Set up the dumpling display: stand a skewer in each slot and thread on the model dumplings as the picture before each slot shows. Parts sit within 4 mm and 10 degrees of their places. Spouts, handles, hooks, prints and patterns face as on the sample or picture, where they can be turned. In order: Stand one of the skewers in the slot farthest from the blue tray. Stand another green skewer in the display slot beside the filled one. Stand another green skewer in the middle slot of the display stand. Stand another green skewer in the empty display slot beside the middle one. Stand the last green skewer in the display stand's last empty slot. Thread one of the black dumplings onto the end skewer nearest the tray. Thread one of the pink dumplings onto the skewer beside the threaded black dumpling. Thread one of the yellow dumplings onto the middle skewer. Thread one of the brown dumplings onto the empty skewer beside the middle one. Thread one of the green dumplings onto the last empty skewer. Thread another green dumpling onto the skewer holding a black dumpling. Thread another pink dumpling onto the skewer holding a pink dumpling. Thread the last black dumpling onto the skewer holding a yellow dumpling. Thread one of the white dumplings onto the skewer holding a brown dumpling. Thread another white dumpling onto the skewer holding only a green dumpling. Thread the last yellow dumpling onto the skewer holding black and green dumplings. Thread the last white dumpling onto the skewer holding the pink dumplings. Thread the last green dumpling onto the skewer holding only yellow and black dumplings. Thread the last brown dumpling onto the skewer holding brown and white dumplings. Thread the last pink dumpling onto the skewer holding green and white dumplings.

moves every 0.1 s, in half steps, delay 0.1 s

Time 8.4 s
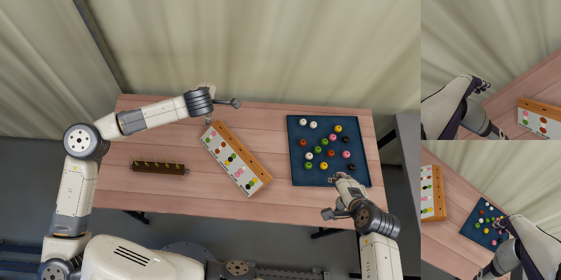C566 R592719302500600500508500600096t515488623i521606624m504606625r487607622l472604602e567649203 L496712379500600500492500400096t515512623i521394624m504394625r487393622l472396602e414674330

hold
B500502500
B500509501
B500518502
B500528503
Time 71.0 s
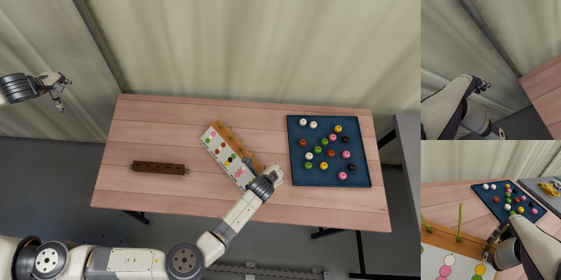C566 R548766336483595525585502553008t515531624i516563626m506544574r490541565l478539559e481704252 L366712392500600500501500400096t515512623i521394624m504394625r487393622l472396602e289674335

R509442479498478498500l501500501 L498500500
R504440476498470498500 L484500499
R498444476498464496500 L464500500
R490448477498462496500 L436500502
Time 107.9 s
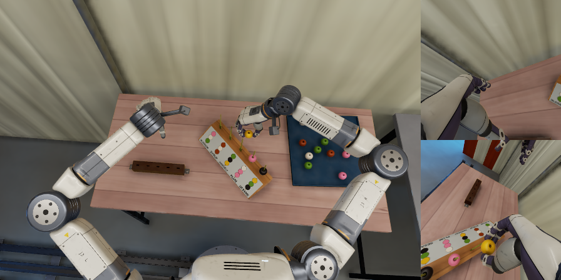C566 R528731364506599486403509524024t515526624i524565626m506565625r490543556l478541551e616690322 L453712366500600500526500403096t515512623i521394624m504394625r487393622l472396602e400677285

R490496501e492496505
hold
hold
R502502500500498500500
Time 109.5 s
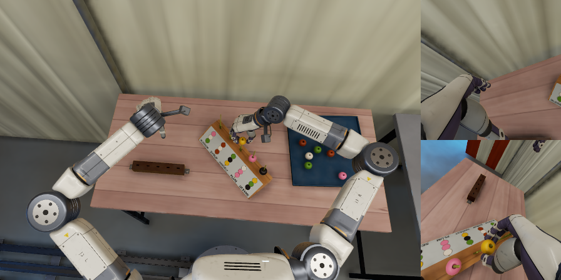C566 R527752364505599486403509523024t515526624i524565626m506565625r490543556l478541551e616698323 L453712366500600500526500403096t515512623i521394624m504394625r487393622l472396602e400677285

R500552500
R500534500
R500518500
hold
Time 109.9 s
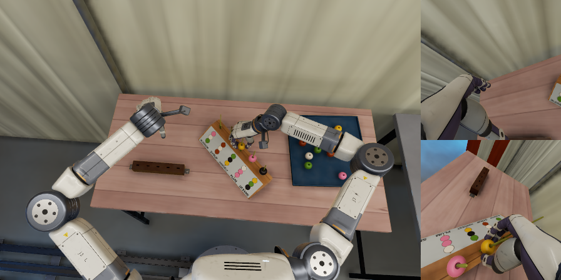C566 R527762364505599486403508523024t515526624i524565626m506565625r490543556l478541551e616701323 L453712366500600500526500403096t515512623i521394624m504394625r487393622l472396602e400677285

hold
R500502500500504498500t501508499i499495499m500497499
R500502502500506498500t500503500i500498500m500499500
R500500500500506500500t500499500i500501500m500501500
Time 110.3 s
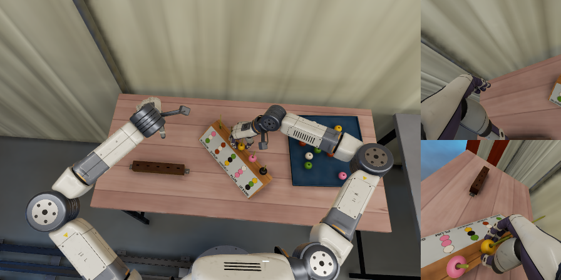C566 R527762364506599486404509525025t515525625i524565626m506565625r490543556l478541551e616700323 L453712366500600500526500403096t515512623i521394624m504394625r487393622l472396602e400677285

R502498500t500497500i500503500m500504500
R502482500500504500500t500495500i500505500m500506500
R500460502500504500500t500485499i500518499m500516500r500500503l500500503
R502430504500508500500t500489500i499515500m500513500r500499504l500499503
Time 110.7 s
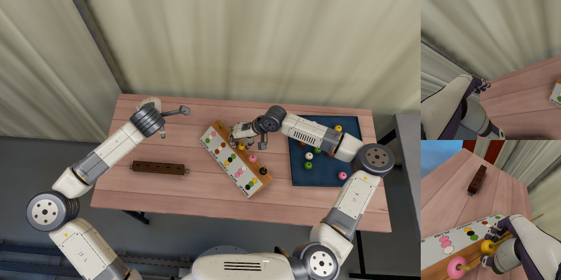C566 R527760364505599486404509528033t515521625i524569626m506570626r490543556l478541551e617699323 L453712366500600500526500403096t515512623i521394624m504394625r487393622l472396602e400677285

R508410507500514500500i499510500r500498507l501498506
R519414513500520500500t500499500i499502500r500499504e515464485
R535438522500524500500r500501503l500500503
R558474532500526500500r500500502l500500502
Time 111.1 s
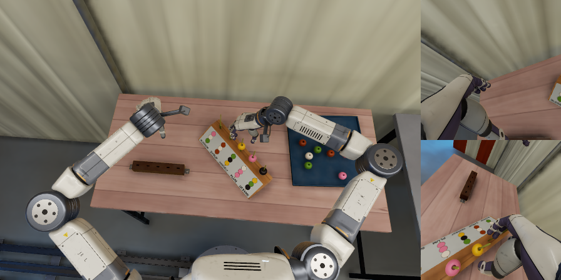C566 R530743366503599486408509538055t515512625i523582626m506582626r490541563l479539557e620693320 L453712366500600500526500403096t515512623i521394624m504394625r487393622l472396602e400677285

R576506539500524500500l500500502
R590534540500522500500
R596548535500518500500r500499502
R600554527500516500500e539518459
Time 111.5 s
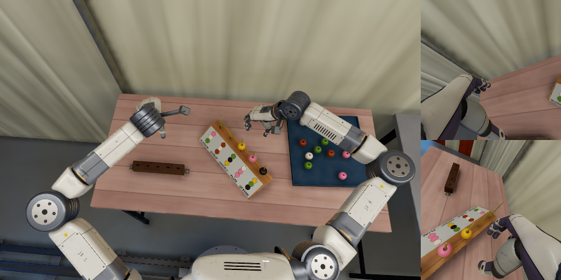C566 R546745373501599485416508553055t515512624i523582626m506582626r490541564l479539559e627697313 L453712366500600500526500403096t515512623i521394624m504394625r487393622l472396602e400677285

R601556521500514498500e535512460
R599556515500512498500
R600558509500512500500
R600558503500510500500
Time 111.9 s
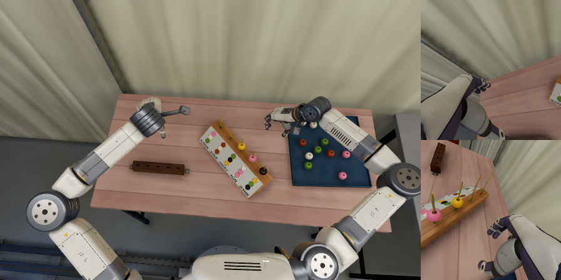C566 R567757377500599485421509561055t515512624i523582626m506582626r490540566l479539559e635700304 L453712366500600500526500403096t515512623i521394624m504394625r487393622l472396602e400677285

R600556499500510500500
R598552497500510500500
R591548494500508500500
R571536495
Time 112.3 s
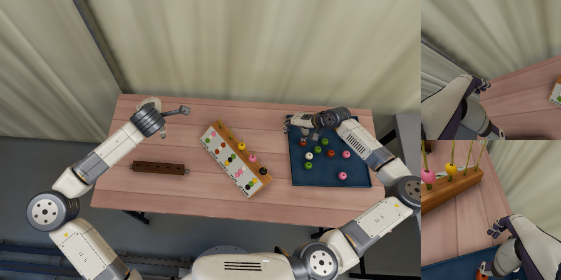C566 R588769377498599485426509567055t515512624i523582626m506582626r490540566l479539559e640703296 L453712366500600500526500403096t515512623i521394624m504394625r487393622l472396602e400677285

R546522495500504498500
R522510497
R506504498
hold
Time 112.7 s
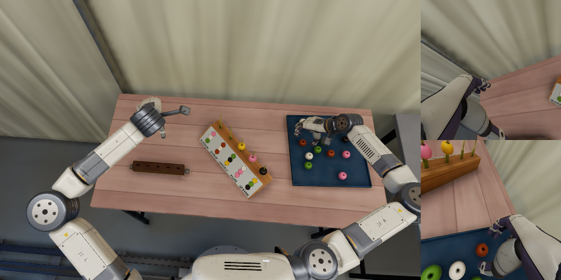C566 R596773376498599485428509569055t515512624i523582626m506582626r490540566l479539559e641704294 L453712366500600500526500403096t515512623i521394624m504394625r487393622l472396602e400677285

hold
R498510500t500505500i500495500m500495500
R498522500
R498534500m500495500
R500538502t500504500i500494500m500495500
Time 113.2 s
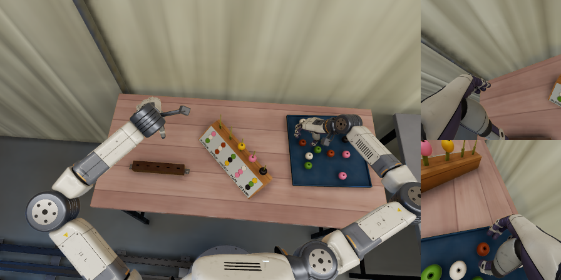C566 R596776376498599485428509569047t515516624i523578626m506577626r490540566l479539559e640704295 L453712366500600500526500403096t515512623i521394624m504394625r487393622l472396602e400677285

R500534502t500504500i500494500m500495500
R500526500t500504500i500494500m500495500
Rt500504500i500493500m500495500
R500504500502500500500t500504500i500493500m500495500
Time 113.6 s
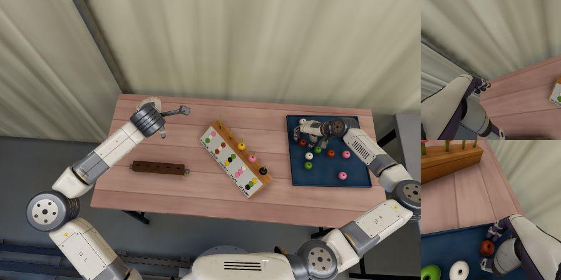C566 R596782376498599485428509569036t515520624i523571626m506572625r490540566l479539559e640706296 L453712366500600500526500403096t515512623i521394624m504394625r487393622l472396602e400677285

Rt500504500i500493500m500495500
Rt500505500i500493500m500495500
R500498500t500502500i500496500m500495500
R498484500500498500500t500500499i500499499m500495500
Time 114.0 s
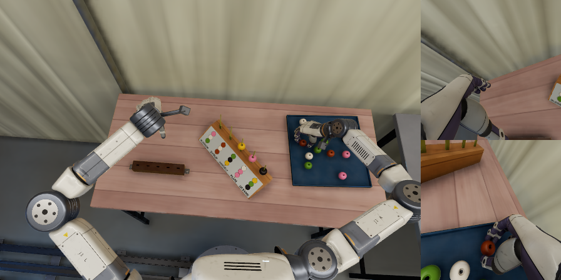C566 R596782376498599486428509569027t515523625i524564626m506566626r490540566l479539559e640706296 L453712366500600500526500403096t515512623i521394624m504394625r487393622l472396602e400677285

R494468500500494500500m500494500
R474454500500488500500t501501500m500497500
R452444501500484500500t501507499i500495499m500499499e493486516
R428440501500482500500t501512498i499493499m500498498r500500497l500500498e488484525
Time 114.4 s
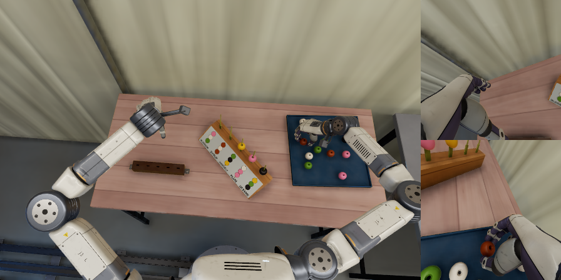C566 R592775376499599486424509564027t515521624i524564625m506562626r490540566l479539559e639704296 L454712366500600500526500403096t515512623i521394624m504394625r487393622l472396602e400677285

R412438502500482500500t500508499i500495500m500499499e479486537
R404440502498482500500t500508499i499495499m500498499l501500497e475488540
R404442502498482500500r500500497e469486544
R404444502500484502500l501501498e465482548
